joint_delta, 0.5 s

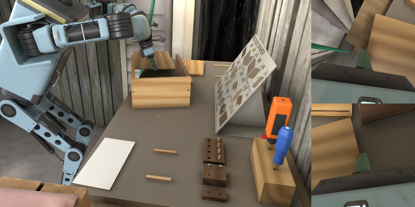R joints 132 5 -106 90 81 -74 -96, 540 40 77, 32 0 -95, 6 -100 2, 0. L joints 133 71 -107 116 75 -72 -127, 513 376 78, 32 4 -95, 9 -100 -2, 0. Torso joints 346. Base. Camera 526 -1275 551, 1 89 -46, 100 -1 0

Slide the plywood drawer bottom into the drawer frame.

R485513477517476536513501 L478479480506473538534500 T498 B500500500
